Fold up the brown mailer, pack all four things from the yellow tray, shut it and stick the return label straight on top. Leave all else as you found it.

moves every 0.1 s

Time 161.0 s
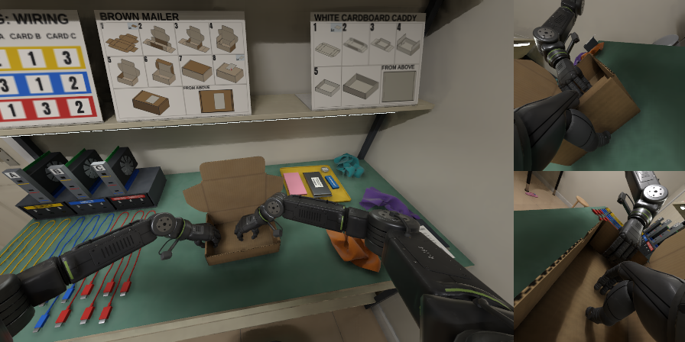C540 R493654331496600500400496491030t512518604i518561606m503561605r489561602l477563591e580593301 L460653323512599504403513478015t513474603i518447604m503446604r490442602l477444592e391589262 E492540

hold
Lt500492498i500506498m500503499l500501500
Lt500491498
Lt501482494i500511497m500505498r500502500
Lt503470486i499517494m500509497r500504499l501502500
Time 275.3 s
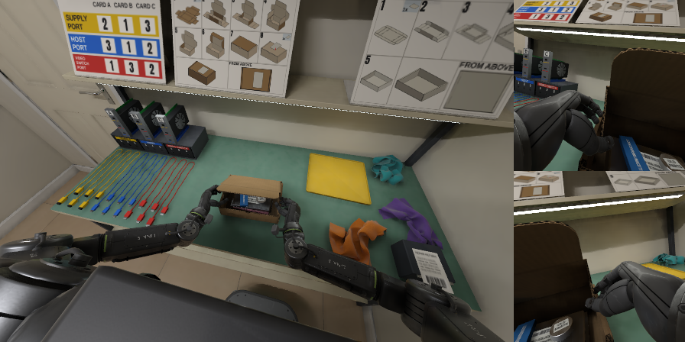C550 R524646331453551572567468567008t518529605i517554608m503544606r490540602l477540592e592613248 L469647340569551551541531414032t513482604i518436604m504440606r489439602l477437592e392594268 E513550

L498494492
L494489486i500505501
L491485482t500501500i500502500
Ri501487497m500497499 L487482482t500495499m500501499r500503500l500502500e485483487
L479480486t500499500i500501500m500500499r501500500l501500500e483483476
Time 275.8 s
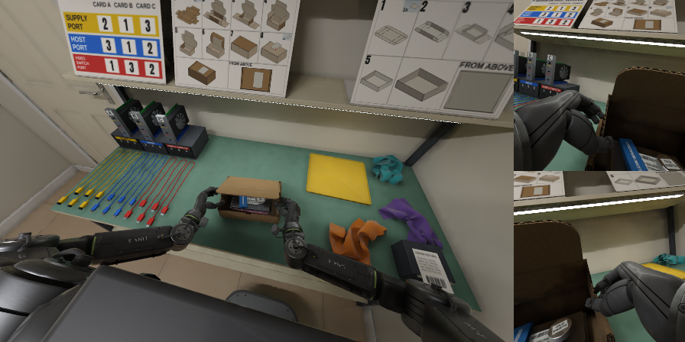C550 R524646331452551572567468567007t518529605i517553608m503543606r490540602l477540592e592613248 L466642335569551551541531414030t513482604i518439605m504440605r489439602l477438592e389590266 E513550

L471478491m500499500r500499500l500499500e483485464
L465477494l500499500e485487455
L466479496e488489455
L475485497i500499500e493493467
hold
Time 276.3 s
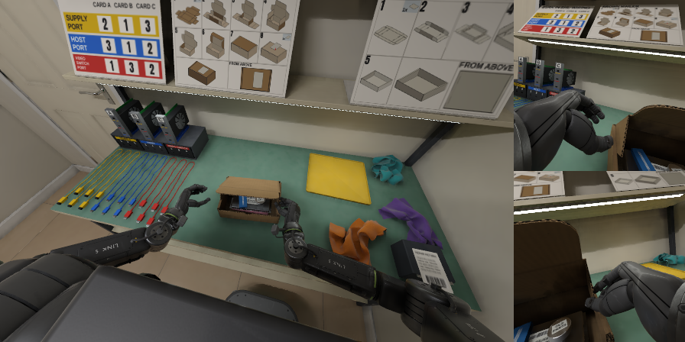C550 R524647331452551572567468567006t519529605i518553608m503542605r490540602l477540592e592613249 L454634333569551551540531414029t513481604i518440605m504439605r489438602l477437592e382584250 E513550

hold
hold
Rm500501500
Lt500502500i500499500m500499500r500499500l500499500
Rm501500499 L500499503497502503500t500508500i500493500m500493500r500493500l500493500
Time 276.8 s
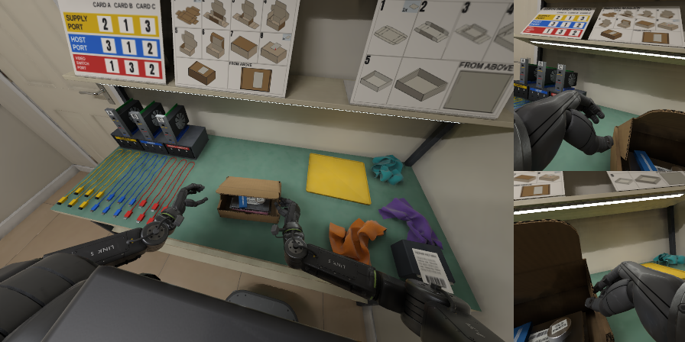C550 R524647331452551572567468567006t519529605i518554608m503542605r490540602l477540592e592613248 L453633333569551551540531414031t513482604i518438605m504438605r489438602l477437592e382584249 E513550

L501498508492506507500t500513500i500488500m500488500r500488500l500488500e494484516
L501497512488510510500t500517500i500484500m500484500r500485500l501487499e492474526
L502497514485512511500t500518500i500483500m500483500r500483500l501488497e492468532
L502496514485513512500t500517499i500484499m500483500r500485500l501490496e494463537
L501496515485513513500i500489499
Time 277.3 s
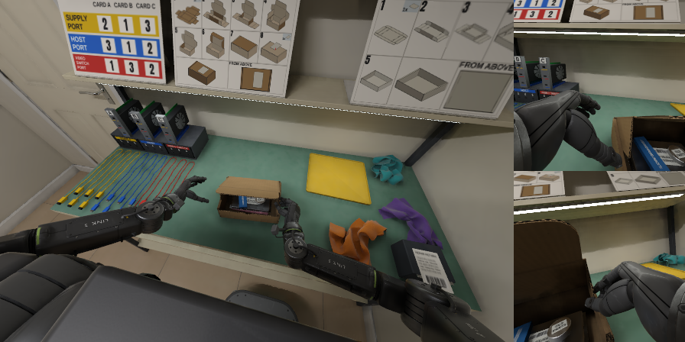C550 R524647331452551572567468567006t519529605i518553608m504542604r490540602l477540592e592613248 L453633338566568530523519405080t513507604i518414605m503414606r489414603l478418589e380574259 E513550

L500496515485512513500r500493500l499493497
L499496515484512513500l499495497
L500496515484512513500l499497498
L501495515485512512500
L502495515485513512500
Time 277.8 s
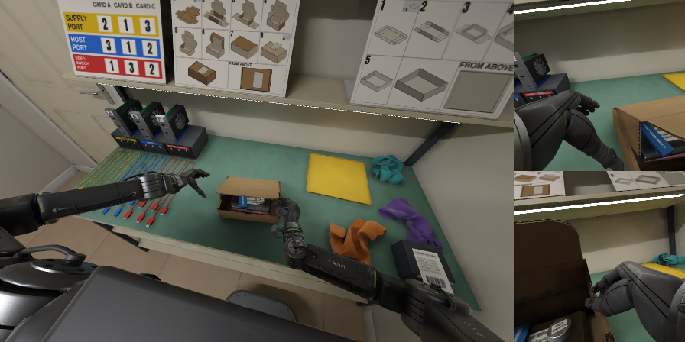C550 R524647331452551572567468567006t519529605i518553608m504542604r490540602l477540592e592613248 L453633343556582506507502400080t513510603i518412605m503411605r489409603l477415587e381566270 E513550

L503496514485513512500
L505496514484514512500
L506497513484514512500
L506497513484514512500
L506498514484514512500
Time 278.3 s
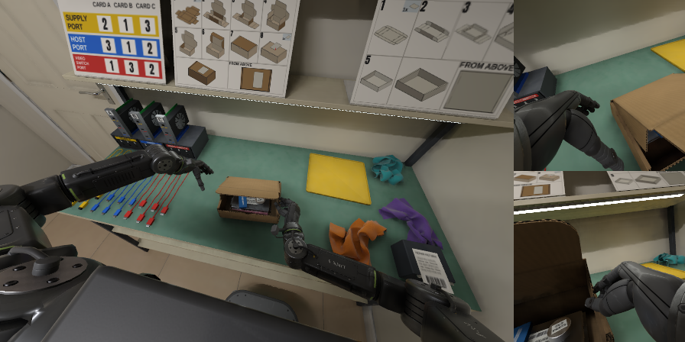C550 R524647331452551572567468567006t519529605i518553608m504542604r490540602l477540592e592613248 L453633349538589474489477403080t513510603i518412605m503411605r489409603l477415587e386571280 E513550

Rm500500501 L507498515485513512500
L508499515485513512500
L509499514485513513500e534510538
L511500514485513513500e537503540
L514501515485513513500e542498542
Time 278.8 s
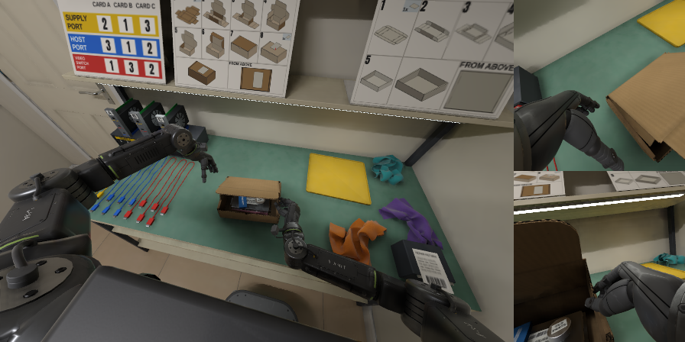C550 R524647331452551572567468567006t519529605i518553608m504542605r490540602l477540592e592613248 L456633355515585449477453415080t513510603i518412605m503411605r489409603l477415587e399576294 E513550

L517502516485513513500e547495542
L525505516486512512500e554493543
L536508516487511511500e562488542
L546510513491508509500e564485538
L553511510496505506500e561485531
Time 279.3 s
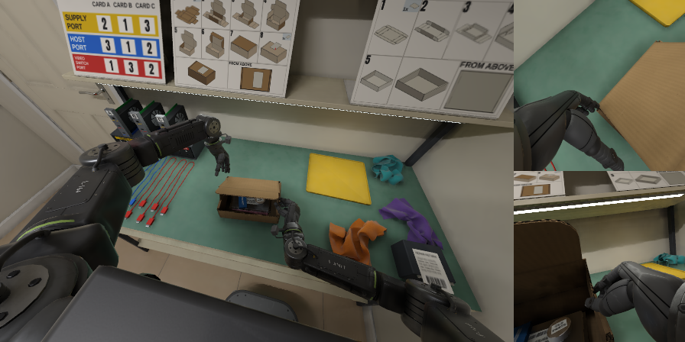C550 R524647330452551571567468567006t519529605i518553608m504542605r490540602l477540592e592613248 L469636361494574433474434430080t513510603i518412605m503411605r489409603l477415587e421573312 E513550

L557512507e558487524
L558513506e558489518
L545510504e548494513
L526505503
L510502500501500500500
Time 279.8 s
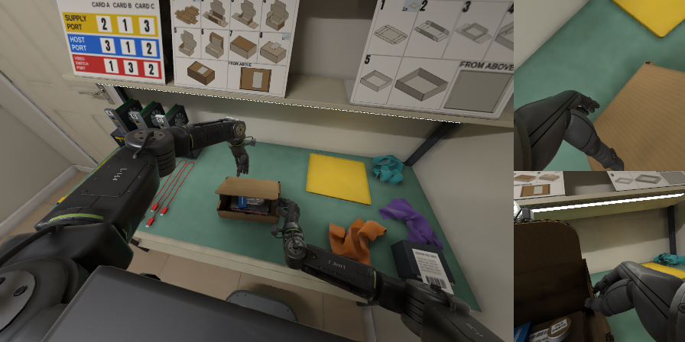C550 R523647330452551571567468567006t519529605i518553608m504542605r490540602l477540592e591613248 L487641363492573433474433430080t513510603i518412605m503411605r489409603l477415587e441569319 E513550

hold
hold
hold
hold
L507503497
L513507495
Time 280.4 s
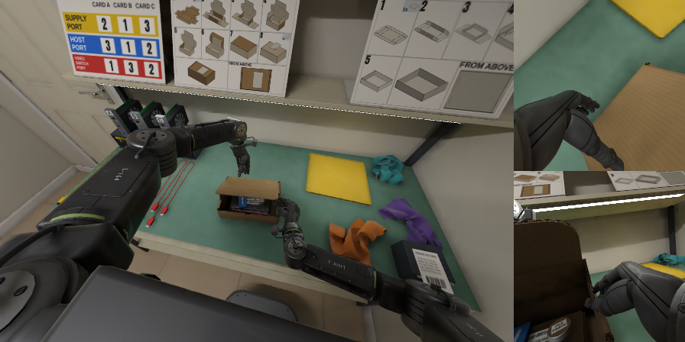C550 R524647330452551571567468567006t519529605i518553608m504542605r490540602l477540592e591613248 L488641363492574433474433430080t513510603i518412605m503411605r489409603l477415587e443569319 E513550

L517510493501499500500
L516512491
L512512490502500499500
L508511490502500499500
L503508493
